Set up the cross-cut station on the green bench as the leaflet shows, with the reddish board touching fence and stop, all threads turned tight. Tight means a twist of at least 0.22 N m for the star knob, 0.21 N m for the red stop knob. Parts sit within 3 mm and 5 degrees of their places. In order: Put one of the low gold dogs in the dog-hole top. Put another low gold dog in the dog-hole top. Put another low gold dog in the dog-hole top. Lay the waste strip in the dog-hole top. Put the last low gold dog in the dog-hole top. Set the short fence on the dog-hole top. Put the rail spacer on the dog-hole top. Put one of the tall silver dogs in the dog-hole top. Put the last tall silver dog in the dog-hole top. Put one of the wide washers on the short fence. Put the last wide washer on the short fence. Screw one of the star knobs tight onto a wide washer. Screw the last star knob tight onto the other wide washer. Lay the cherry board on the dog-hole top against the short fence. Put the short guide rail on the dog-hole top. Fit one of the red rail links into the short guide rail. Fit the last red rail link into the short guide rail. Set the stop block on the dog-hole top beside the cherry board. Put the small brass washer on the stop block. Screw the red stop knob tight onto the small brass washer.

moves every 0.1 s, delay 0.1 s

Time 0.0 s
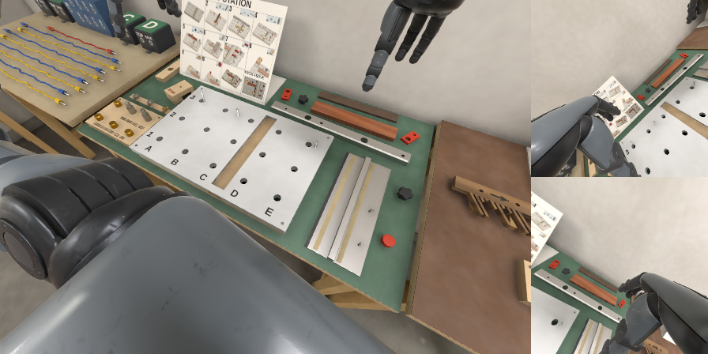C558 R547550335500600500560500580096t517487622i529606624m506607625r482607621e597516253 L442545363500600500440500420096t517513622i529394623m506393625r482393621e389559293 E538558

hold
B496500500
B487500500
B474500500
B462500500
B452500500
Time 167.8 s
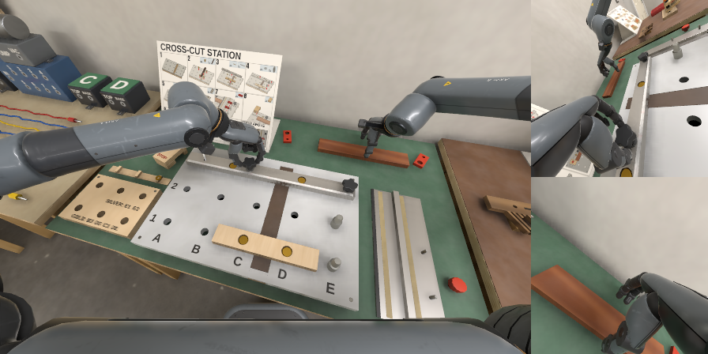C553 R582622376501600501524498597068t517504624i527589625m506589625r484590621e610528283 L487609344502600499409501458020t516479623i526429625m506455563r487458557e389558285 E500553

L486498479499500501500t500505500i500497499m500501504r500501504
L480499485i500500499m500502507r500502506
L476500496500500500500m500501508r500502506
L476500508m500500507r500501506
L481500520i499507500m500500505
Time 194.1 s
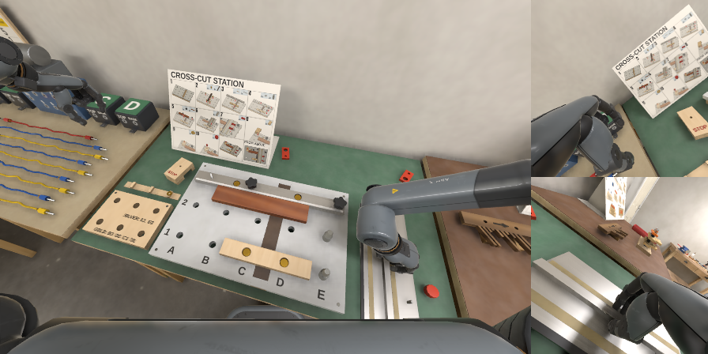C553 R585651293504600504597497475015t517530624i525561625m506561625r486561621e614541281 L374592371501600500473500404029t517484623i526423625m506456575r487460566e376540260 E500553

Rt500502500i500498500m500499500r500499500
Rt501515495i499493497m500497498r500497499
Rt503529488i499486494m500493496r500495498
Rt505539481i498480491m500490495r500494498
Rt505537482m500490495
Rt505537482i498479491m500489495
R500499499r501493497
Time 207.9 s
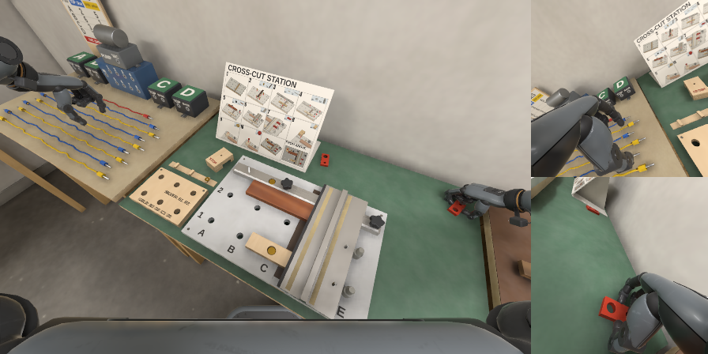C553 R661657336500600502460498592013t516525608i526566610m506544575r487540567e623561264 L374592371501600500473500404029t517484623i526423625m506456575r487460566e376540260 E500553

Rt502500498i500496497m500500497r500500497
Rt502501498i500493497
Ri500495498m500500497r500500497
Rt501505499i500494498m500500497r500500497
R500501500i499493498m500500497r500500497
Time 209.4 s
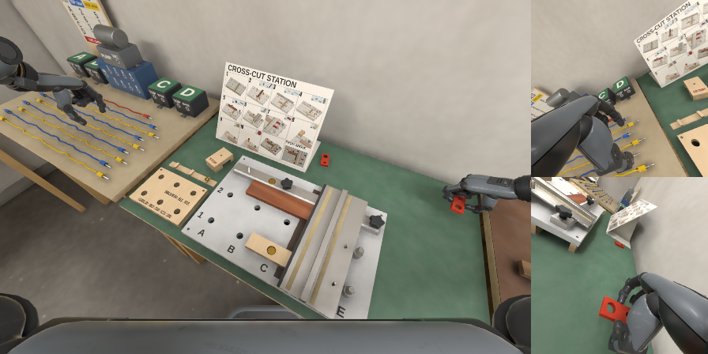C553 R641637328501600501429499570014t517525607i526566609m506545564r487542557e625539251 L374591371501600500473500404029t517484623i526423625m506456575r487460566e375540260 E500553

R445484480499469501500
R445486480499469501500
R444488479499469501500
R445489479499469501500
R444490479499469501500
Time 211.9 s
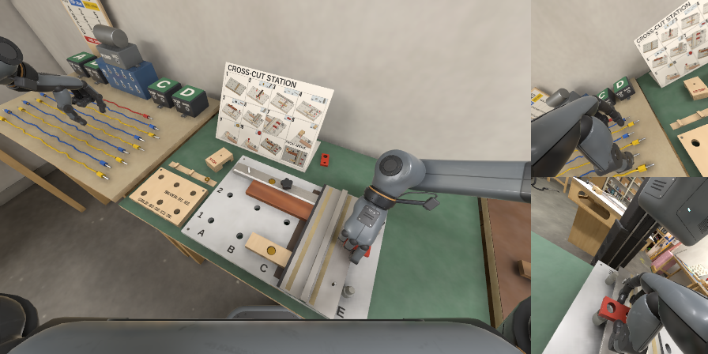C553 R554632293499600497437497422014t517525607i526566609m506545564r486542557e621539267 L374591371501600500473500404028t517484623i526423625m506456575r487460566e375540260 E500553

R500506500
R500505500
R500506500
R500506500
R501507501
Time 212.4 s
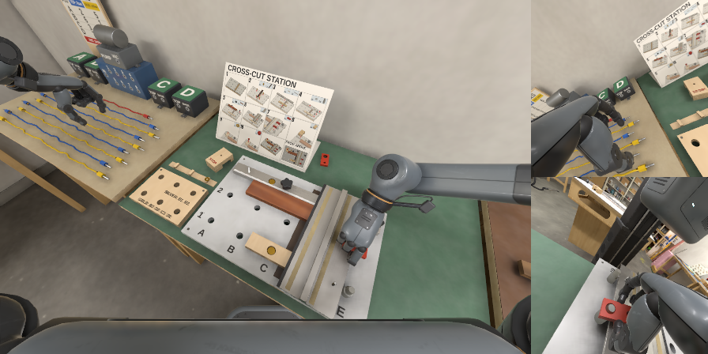C553 R554635293499600497437497422014t516525607i526566609m506545564r486542557e620540269 L374591372501600500473500404029t517484623i526423625m506456575r487460566e375540260 E500553

R501506501
R500505501
R500504500
hold
R501500500
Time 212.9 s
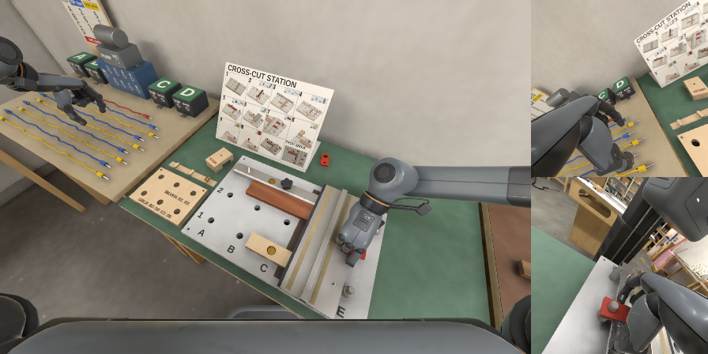C553 R554638293499600497437497422013t516526607i526566609m506545564r486542557e620542270 L374591371501600500473500404028t517484623i526423625m506456575r487460566e375540260 E500553

hold
Ri499495498
Rt501501500i500498500
R500501501t500499500i500501500
Rt500498500i500501500
R500498500t500499500i500499499
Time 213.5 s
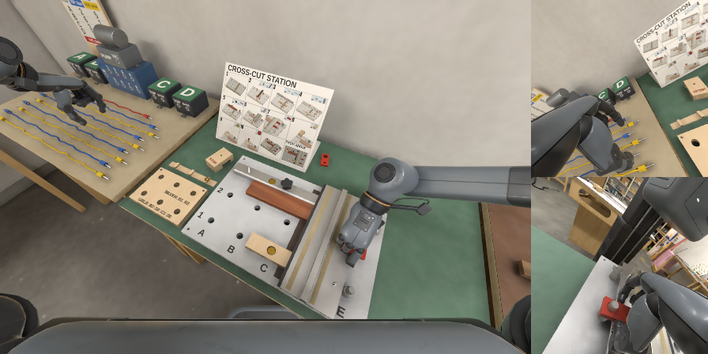C553 R554638293499600497437497422015t516525607i526568610m506545564r486542557e620542270 L374591371501600500473500404029t517484623i526423625m506456575r487460566e375540260 E500553

R501485501t500499500i500500499
R504473505500502500500t500496500i500503499
R516475520500509500500t501492500i501508500m500499504r500499504
R528484537500515500500t501494500m500500506r500498506
R534494546500519500500t501498500i501504500m500500506r500498507
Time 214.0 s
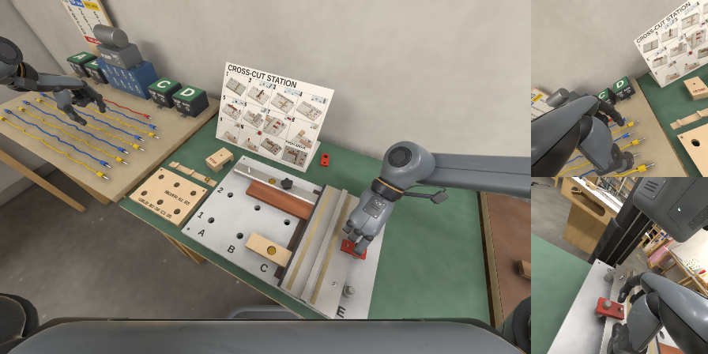C553 R559628300499600497430497428023t517519607i526573609m506544566r487542559e622538266 L374591372501600500473500404029t517484623i526423625m506456575r487460566e376540261 E500553

R534502550500521500500m500500506r500499506
R530506553500521500500i500499500m500500505e496505513
R526508555501522500500m500499504
R519509557502523499500r500500501
R513512558501524499500r500500501
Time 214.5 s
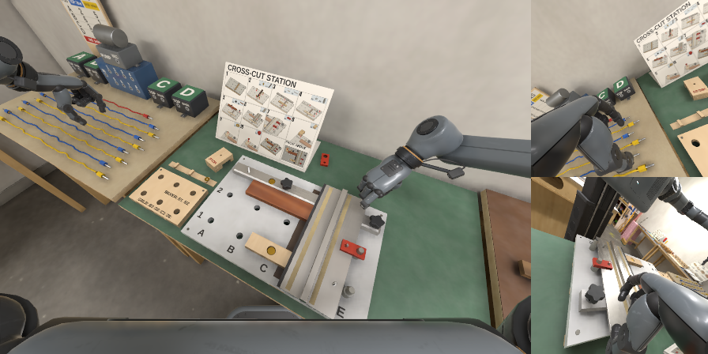C553 R575630329497600498408497461024t517519607i526574609m506544574r487540566e620540270 L374591371501600500473500404028t517484623i526423625m506456575r487460566e375540260 E500553

R503513559501524499500m500500501
R494514559501524499500
R486514559502523499500
R479515557502522499500
R473515554502522499500
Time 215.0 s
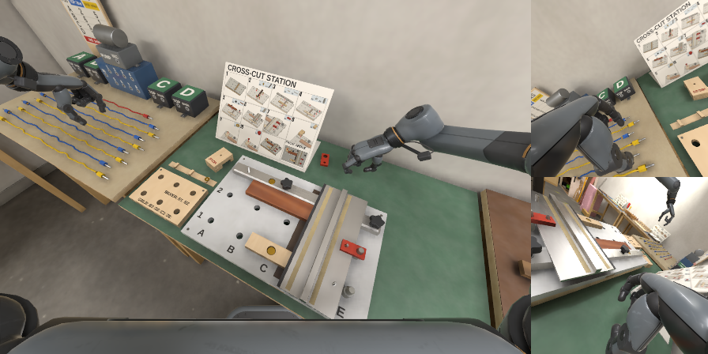C553 R573637361498600499400498505024t517519607i526574609m506544575r487540567e611551285 L374591371501600500473500404028t517484623i526423625m506456575r487460566e375540260 E500553

R470515552501521499500
R469516550501519499500
R470518544502517499500
R478520529502512499500
R487520515501507499500
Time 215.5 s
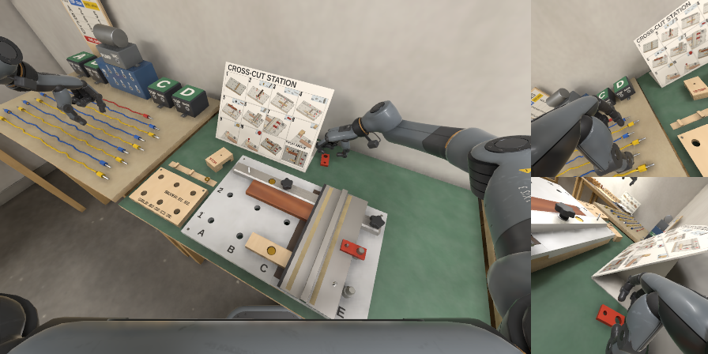C553 R557645387498600500408498539024t517519607i526574609m506544575r487540567e594563299 L374591371501600500473500404028t517484623i526423625m506456575r487460566e376540260 E500553

R495512506 L501499500
hold
R500501500
hold
L499500499
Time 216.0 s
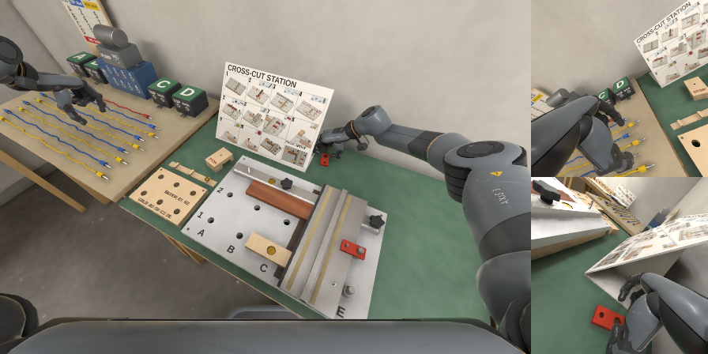C553 R555650389499600501410499543024t517519607i526574609m506544575r487540567e588568302 L374591372501600500473500404029t517484623i526423625m506456575r487460566e375540260 E500553

R499500500
hold
hold
R502508500
R504515500501501500500
R502516500
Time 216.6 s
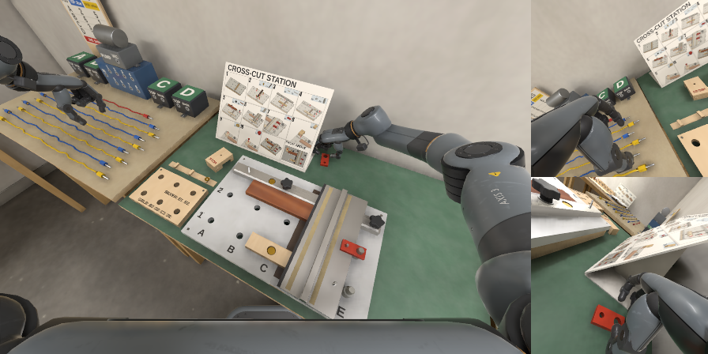C553 R556651389499600501410499543024t517519607i526574609m506544575r487540567e587569302 L374591372501600500473500404029t517484623i526423625m506456575r487460566e375540260 E500553

R501513500t500502500i500497500
R500508499t500508500i499492500
R500503500t500512500i499488500
Ri499488500
Rt500502501i500500499
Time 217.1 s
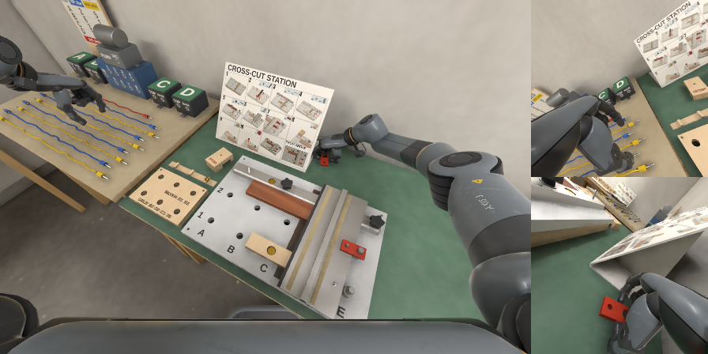C553 R556657389499600502410498544015t517525607i526568609m506544575r487540567e584574302 L374591371501600500473500404028t517484623i526423625m506456575r487460566e375540260 E500553

Rt501497499i500498498m500500499r500500499
Rt502500498i500496497m500500497r500500497
Rt501501498i499494497
Rm500500497r500500497
Rt500505499i499494498m500500497r500500497
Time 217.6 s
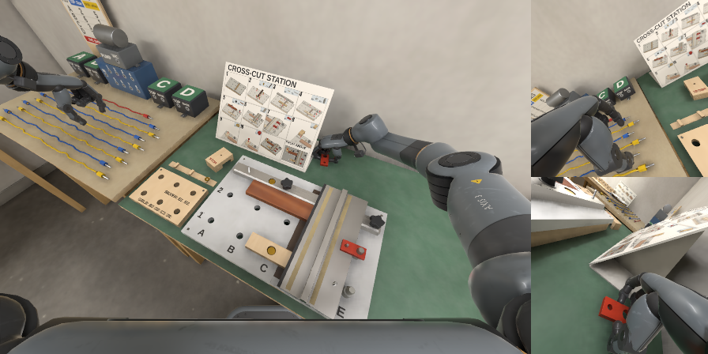C553 R556657389499600502410498544014t518524607i526566608m506544573r487540564e584574302 L373591371501600500473500404028t517484623i526423625m506456575r487460566e375540260 E500553

Rm500500497r500500497
R500498500i499493498m500500497r500500497
R501494499500499500500m500500497r500500497
R502483497500497500500
R505472491500494500500m500500497r500501497e520472498
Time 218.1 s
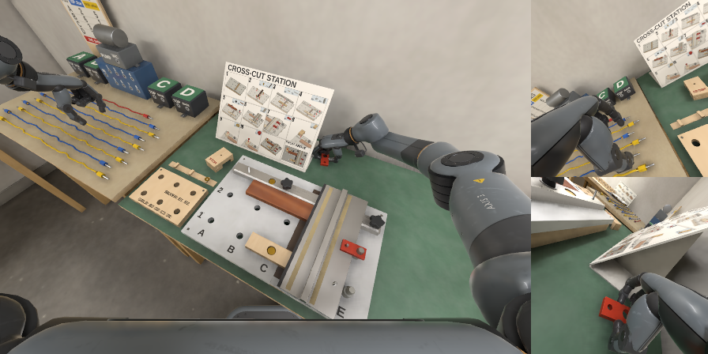C553 R556656389499600502410499543013t517525607i526566609m506544568r487540560e585573301 L374591371501600500473500404028t517484623i526423625m506456575r487460566e375540260 E500553

R514465477500486500500
R521463463499477500500m500500497
R520462456499472500500m500501498r500501499
R514462453499469500500
R502463452499467500500
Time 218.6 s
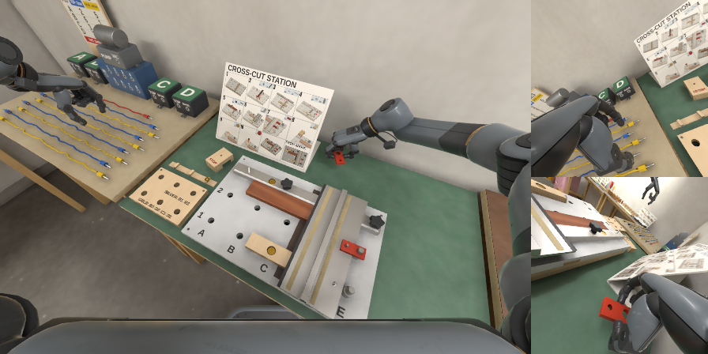C553 R564638375500600502401499513013t517525608i526566609m506544565r487541557e601556296 L373592371501600500473500404028t517484623i526423625m506456575r487460566e375540260 E500553

R490463452498467500500
R480466456498469500500
R475470461499471501500
R478477470499478500500
R484484479498485500500
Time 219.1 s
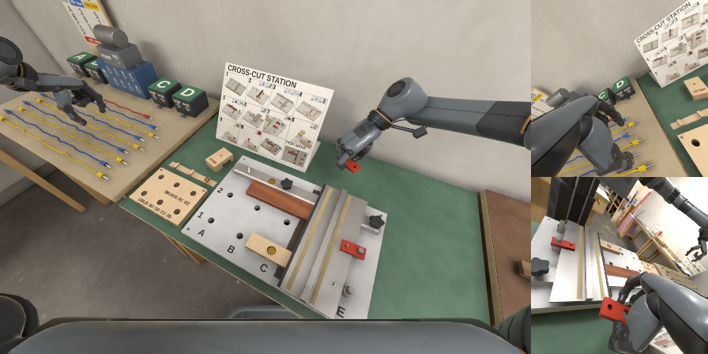C553 R558619351499600502410500455014t517525607i526566609m506545564r487542557e608542288 L374592372501600500473500404029t517484623i526423625m506456575r487460566e376540260 E500553

R491492489498492500500
R497498496499497500500
hold
hold
B500500499
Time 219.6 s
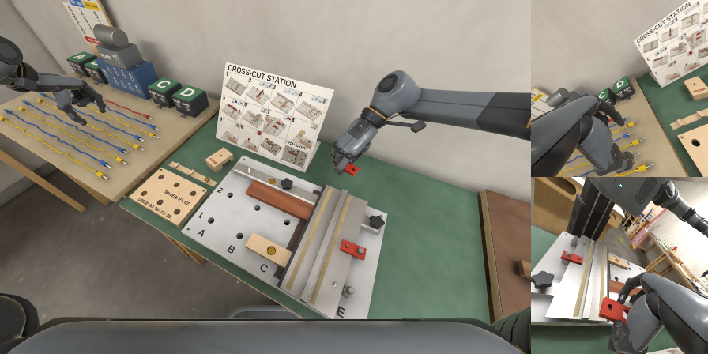C553 R554615345499600501418500443014t517525607i526566609m506545564r487542557e608539288 L374592371501600500473500404028t517484623i526423625m506456575r487460566e375540260 E500553

B497500492
B491500478
L502499500 B484501461
R503499497 B478501448
L504497498 B474501439
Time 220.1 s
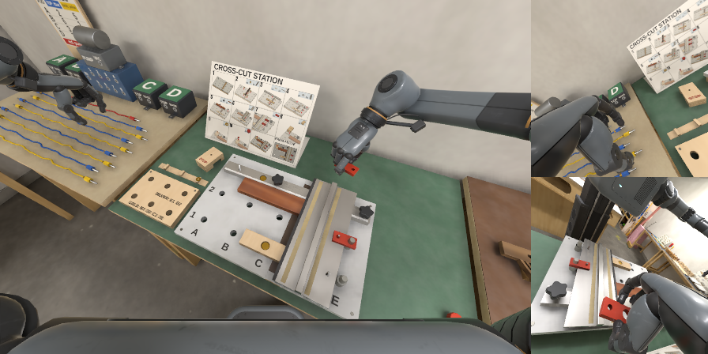C553 R554615344499600500418499443014t517525607i526566609m506545564r487542557e607539291 L374592372502600500473500404028t517484623i526423625m506456575r487460566e375540258 E500553

R502499498 B471502434
L500500500 B469502429
B469502429
B471502434
B474502441
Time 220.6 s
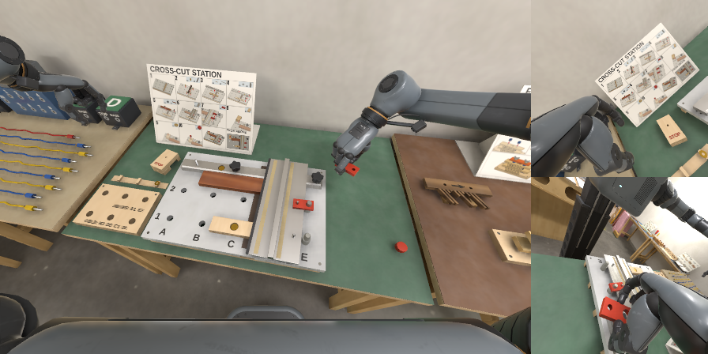C553 R554615345499600501418499443014t517525608i526566609m506545564r487542557e606539292 L374592372501600500473500404028t517484623i526423625m506456575r487460566e374540259 E500553

B479501452
L499501500 B485501466
L497502501 B490501480
R497500502 L497502501
L497501500
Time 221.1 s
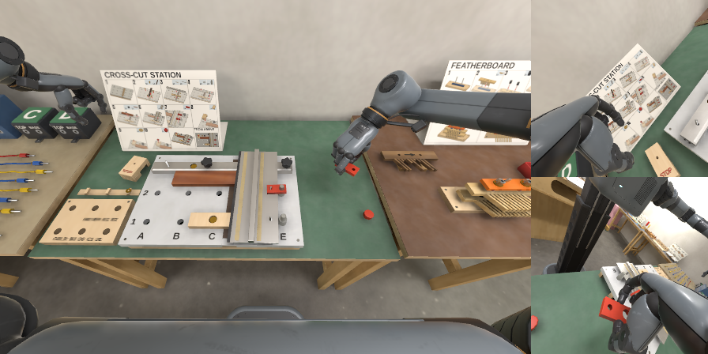C553 R554615345499600501418499443014t517525608i526566609m506545564r487542557e608539289 L374591372501600500473500404028t517484623i526423625m506456575r487460566e375540261 E500553

L498501500
hold
hold
hold
hold
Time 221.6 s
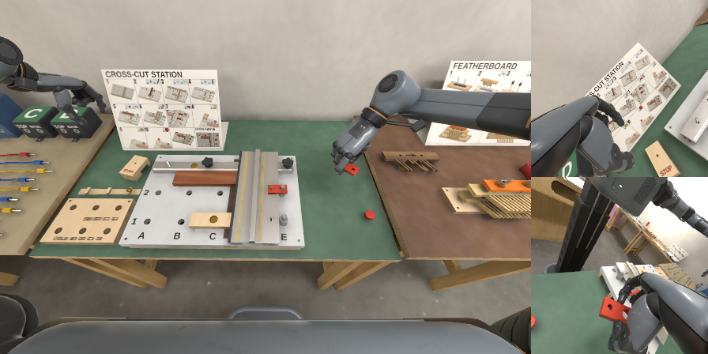C553 R554615345499600501418499443014t517525608i526566609m506545564r487542557e608539288 L374592371501600500473500404029t517484623i526423625m506456575r487460566e375540260 E500553

R499500500
hold
hold
B500500500
Lt500504501i500494501m500500506r500501502
Lt500513502i501485502m500494525r500501518
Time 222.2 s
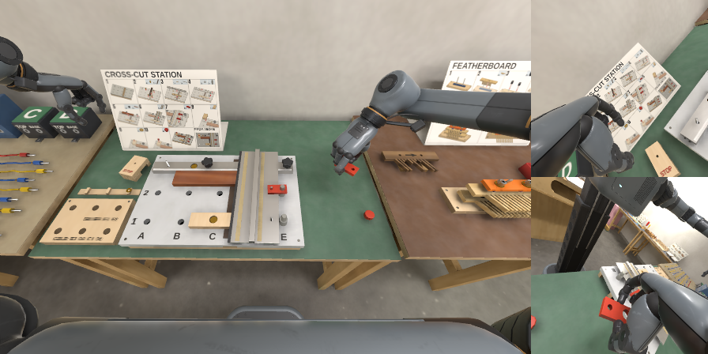C553 R554615345499600501418499443014t517525608i526566609m506545564r487542557e608539288 L374592372501600500473500404029t517485623i526423625m506456575r487460566e375540260 E500553

Lt500523500i502476500m500469544r500486542
Lt500524498i502477498m500444543r497454552
Lm500448525r495439537
Lm500463506r496450515
Lm500484499r497471500
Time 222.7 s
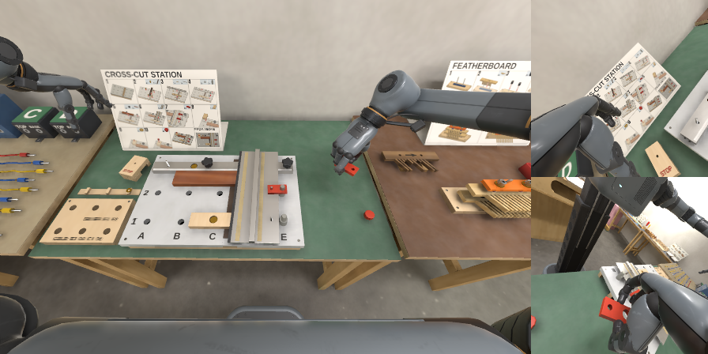C553 R554615345499600501418499443014t517525608i526566609m506545564r487542557e608539288 L374592371501600500473500404095t517511622i529396624m506404626r484413623e375540260 E500553

Lr499487498
R499500499500497500500 L500503500500497500500t500497501i500503501m500505500r500502499
R496501497500489500500 L500511500500490500500t500491502i499509501m500512500r501510499
R491501495500480500500 L500520500500481500500t500486502i499511501r501511500
R487501493500472500500 L499529501500472500500t500489501i499510500m500510500r501509500
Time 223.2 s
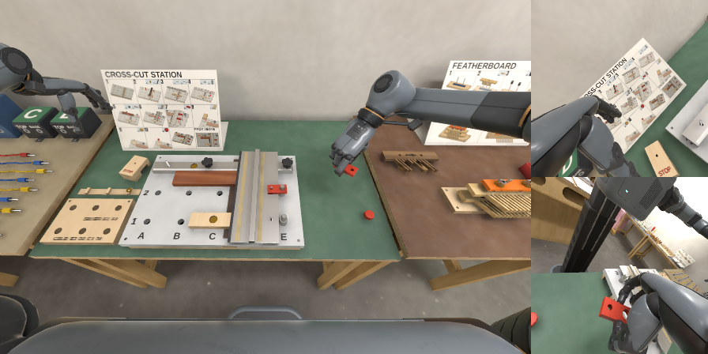C553 R553615344499600501425499434014t517525608i526566609m506545564r487542557e607540290 L373595372501600500484500401088t517507623i528403626m506402625r483403621e375540260 E500553

R485502491500466499500 L499535501500467500500t500496500i500505498m500505500
R485503490500464499500 L501537502500465501500t500498500i500497499m500504500
R485503490499463499500 L502538501500464501500t500497500i500500499
R485503490499462499500 L502538501501464501500t500495500
R485503490500463499500e477495515 L501538501501464501500t500502500i500498500
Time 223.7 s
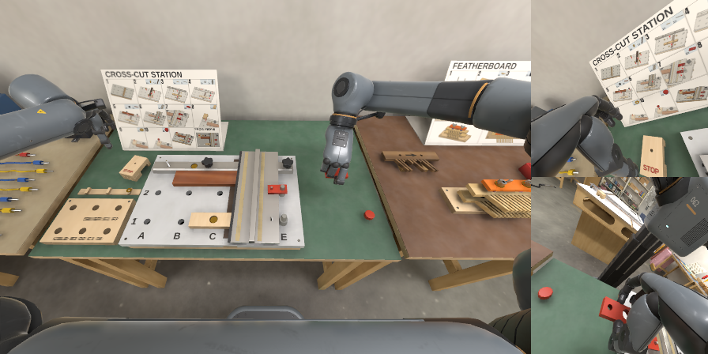C553 R545617338499600500482500402014t517525608i526566609m506545564r487542557e596541299 L374614372501600500546499411072t517498624i528408625m506410625r484409621e375545260 E500553

R484502490500463499500e477491513 L501538501501464501500t500501500i500500499
R484502490500463499500 L501537501501465501500t500492500i500506500m500503500
R484503490499464500500 L501536500500466500500t500498500i500503500m500500499
R485503489499463500500 L501534500500470500500t500494500i500503501m500502500
R485503490500463499500 L501528500500480501500t500503499i500498500m500498500e515518519
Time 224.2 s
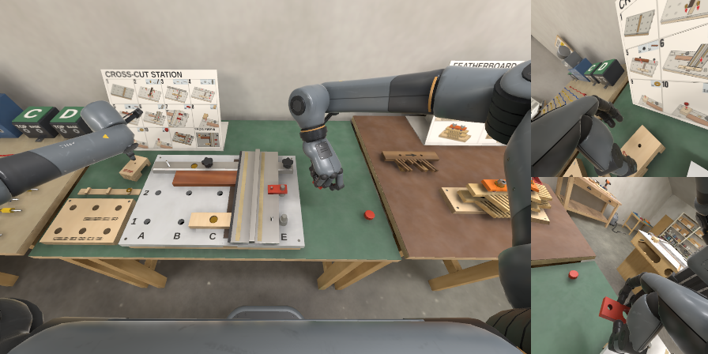C553 R536619333500600499551499414014t517525608i526566609m506545564r487542557e584538306 L374634373501600501591500458066t517494624i527412625m506411624r484409621e381561272 E500553

R485503489500463499500 L501521500500489501500
R485503489500464500500 L500510499m500499500
R485503489500464500500 L500503499500499500500t500502500
R484502489500463500500
R485503490500463500500e484487502
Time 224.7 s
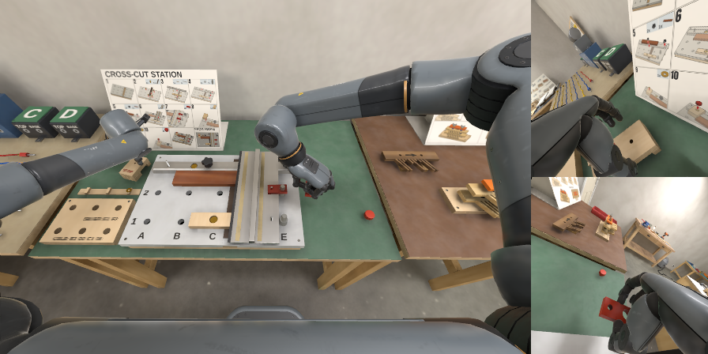C553 R528620327501600500595499469014t517525608i526566609m506545564r487542557e575534309 L374641373500600501596500472070t517496623i527410625m506410625r484409621e385567278 E500553

R485504490500464500500
R485503489500464500500
R485503490500464500500
R485504490500464500500
R485504489500463500500
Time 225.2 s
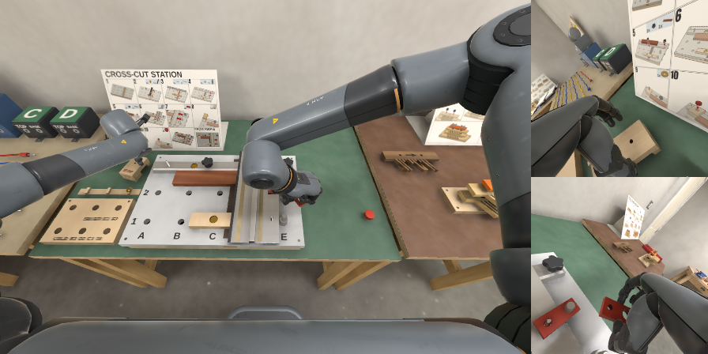C553 R520622321502600500592498538014t517525608i526566609m506545564r487542557e569528309 L375642373500600501596500472070t517497623i527410625m506410625r484409621e385567278 E500553

R485504489500463500500
R485505490500463500500
R485506490499464500500
R486506491499466501500
R488509492499469501500
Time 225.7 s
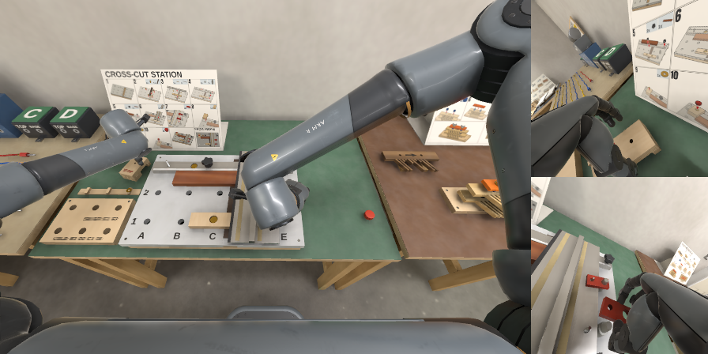C553 R511625315502600501545499589014t517525607i526566609m506545564r487542557e566523308 L375641373500600501596500472070t517497623i527410625m506410625r484409621e385567278 E500553

R492514494500479500500
R495515496500489501500
R498510499
R500503500500499500500
hold
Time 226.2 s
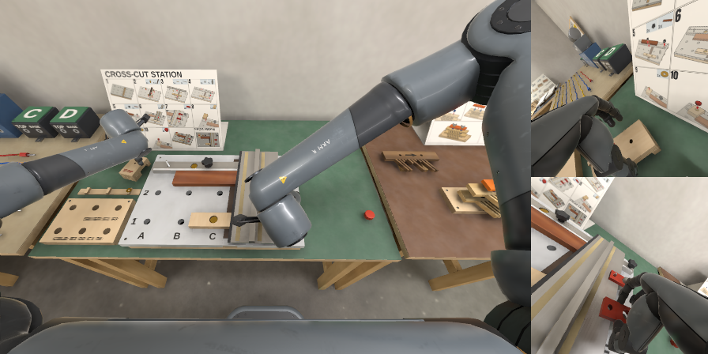C553 R508631313501600500518500598014t517525607i526566609m506545564r487542557e565524309 L375642373500600501596500472070t517497623i527410625m506410625r484409621e385567278 E500553

hold
hold
hold
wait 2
R501500500501502501500
R503501500503505501500
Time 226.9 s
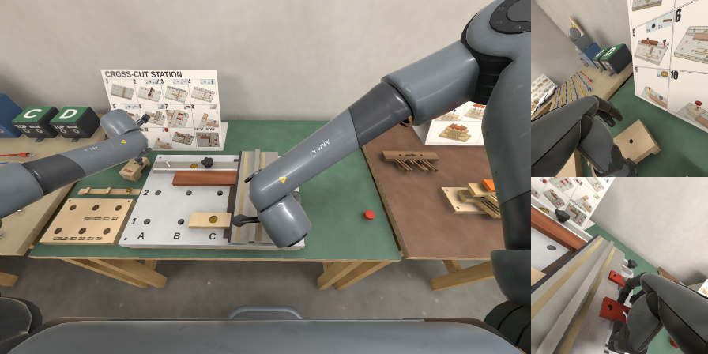C553 R508631313501600500518499598014t517525608i526566609m506545564r487542557e565524309 L375642373500600501596500472070t517497623i527410625m506410625r484409621e385567278 E500553

R503503500503504500500
R501505500
R500506501
R500506500
R500506499
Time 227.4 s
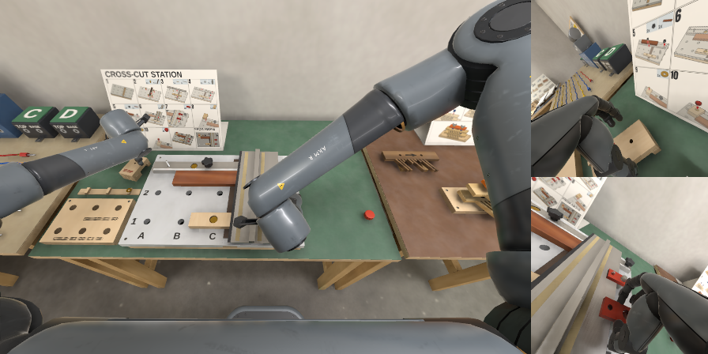C553 R509633314501600504523496597014t517525607i526566609m506545564r487542557e564526310 L375641373500600501596500472070t517497623i527410625m506410625r484409621e385567278 E500553

R500506500
R500506500
R500505501
R501505501
R501506500
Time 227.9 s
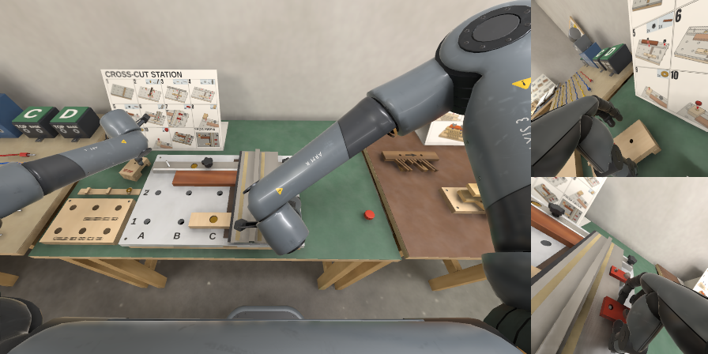C553 R509636313501600504523496597014t517525607i526566609m506545564r487542557e562529311 L375641373500600501596500472070t517497623i527410625m506410625r484409621e385567278 E500553

hold
R500502500
hold
Rt502504499m500500499r500501500
hold
Rt501502500i500497499 L500506500
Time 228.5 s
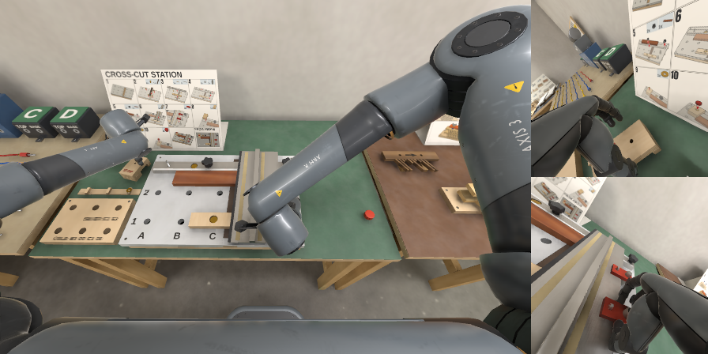C553 R509638314501600504523496597014t516525607i526566609m506545564r487542557e562530311 L375641373500600501596500472070t517497623i527410625m506410625r484409621e385567278 E500553

Rt500499500i500501500m500500501r500499500 L499514499t500498500i500501500m500501500
Rm500500501r500499500 L499517499t500493500i499507500m500507500r501506500
Rt500498500i500502500 L499515500t500488500i499512500m500512500r501511500
R501490501500501500500t500497500i500502500 L500509501t500488500i499512500m500512500r501511500
R503474504500502500500t500495500i500504500 L501504500t500499500i499507500r501508500
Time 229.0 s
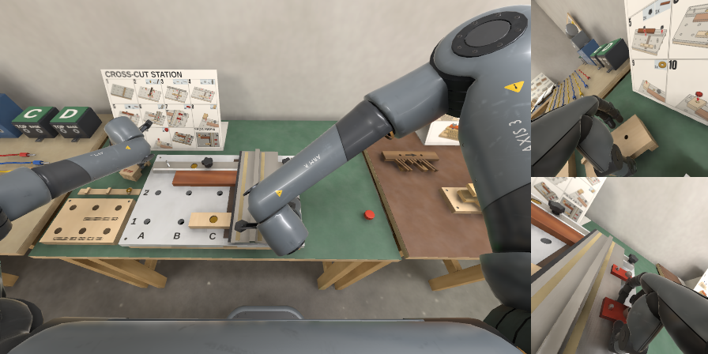C553 R509638314501600504523496597015t516525607i526568609m506545564r487542557e562530311 L374648372500600501596500472059t517491624i527416625m506416625r484415621e387570279 E500553

R513467517500508500500t501494500i501505499m500499505r500499504 L501501500t501488499i500505499m500501499
R527470532500517500500t501497501m500500506r500498506 Lt502472495i499512498m500504498r500504499
R538476540499523500500i500502500m500500506r500498507 Lt504459490i499518497m500507498r500505499
R546481542499526500500m500500506r500500506e533488483 Lt503461490i499519497m500509498
R552484535499528500500t500501500r500500504e532493483 Lt504460489i498523496m500513498
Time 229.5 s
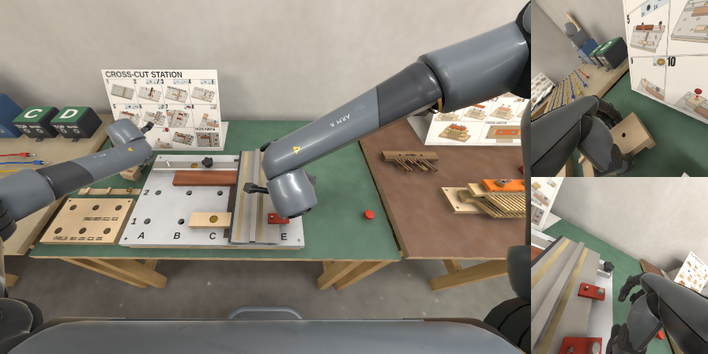C553 R519623326501600503544497589024t517519608i526573609m506544570r487540562e575519305 L374649373500600501596500472050t517487623i527420624m506420624r485421621e387571279 E500553

R556486525499529500500m500500504e532496482 Li498524495
R560487513500530500500m500500502e532497479
R563488503500530500500r500500501e533497475
R564490494499528500500 L500499499
R562491488499527500500 L500497499
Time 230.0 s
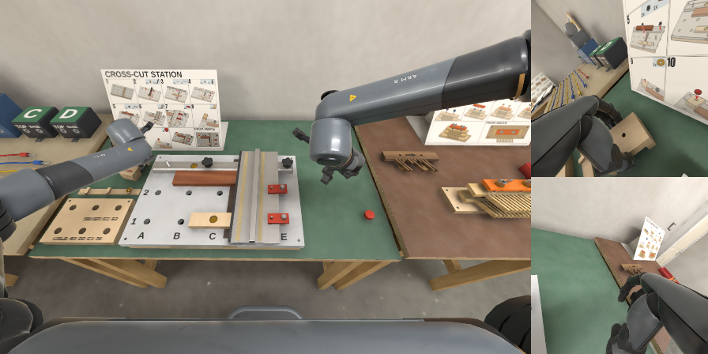C553 R551615338501600501585499552023t517519608i526573609m506544575r487540566e594517293 L374649373500600501596500472050t516487624i527420625m506420624r484420621e387570279 E500553

R561492483500527499500 L500488500
R560492480500526499500 L501476500
R561492478499525500500 L510466497500498500500
R560493478499525500500 L522461494500495500500e495483500
R560494479500525499500 L534464491499493500500e498485502
